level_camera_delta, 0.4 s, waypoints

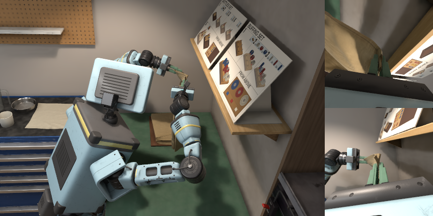R 149 713 1304, 18 -9 98, 98 0 -18, 5. L 130 732 1462, 94 29 -18, 32 -92 22, 8. Base. Camera 1241, 2 56 83, 100 -4 0

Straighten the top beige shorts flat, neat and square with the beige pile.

R502502501506501499495 L498486501514490484498 B500500500
